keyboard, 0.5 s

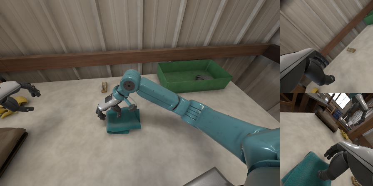R -136 439 283, -1 100 0, -100 -1 -9, 52, tips 15 13 124, 21 80 126, 4 80 125. L -398 305 263, -2 93 37, 3 37 -93, 39, tips 15 -20 124, 21 -74 125, 4 -74 125. Base. Head -22 45. Camera 498, 0 71 71, 100 0 0

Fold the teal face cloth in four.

R> d40 r28 w5 L> x1
